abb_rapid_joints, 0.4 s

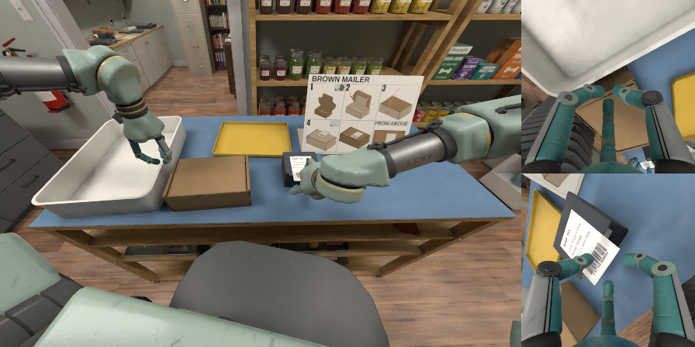R joints 108 24 -116 135 -156 89 84, 473 -58 74, 60 12 -79, -77 -15 -62, 50, tips 0 -33 146, 28 16 147, -28 17 146. L joints -41 120 39 107 -98 93 23, 434 390 130, 0 0 -100, 96 27 0, 14, tips 0 16 146, 12 -7 146, -13 -7 146. Torso joints 275. Base. Head 11 47. Camera 103 17 490, 67 13 -73, 19 -98 0
T_ROB_R: MoveAbsJ [108.4,23.5,-115.6,134.6,-155.8,88.8,84.2], vmax, fine, tool0;
T_ROB_R: g_MoveTo 49.5;
T_ROB_R: Set_thumb [0.0,-32.8,146.3];
T_ROB_R: Set_index [28.2,16.3,146.6];
T_ROB_R: Set_middle [-28.5,16.6,146.4];
T_ROB_L: MoveAbsJ [-40.5,120.4,38.5,107.4,-97.6,92.6,23.0], vmax, fine, tool0;
T_ROB_L: g_MoveTo 13.6;
T_ROB_L: Set_thumb [0.0,15.9,146.3];
T_ROB_L: Set_index [12.3,-7.1,145.9];
T_ROB_L: Set_middle [-12.5,-6.8,146.1];
Set_torso [274.9];
Set_base [0.0,0.0,0.0];
Set_head [10.9,47.0];

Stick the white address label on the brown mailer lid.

T_ROB_R: MoveAbsJ [107.9,23.5,-115.2,131.4,-154.6,86.8,82.4], vmax, fine, tool0;
T_ROB_R: g_MoveTo 41.9;
T_ROB_R: Set_thumb [0.0,-28.8,146.3];
T_ROB_R: Set_index [24.2,14.3,146.6];
T_ROB_R: Set_middle [-24.5,14.6,146.4];
T_ROB_L: MoveAbsJ [-40.6,120.5,38.5,107.2,-97.5,92.6,23.0], vmax, fine, tool0;
T_ROB_L: g_MoveTo 16.2;
T_ROB_L: Set_thumb [0.0,15.9,146.4];
T_ROB_L: Set_index [14.1,-8.4,146.6];
T_ROB_L: Set_middle [-14.2,-8.0,146.7];
Set_base [0.0,-0.1,0.0];
Set_head [11.0,47.0];
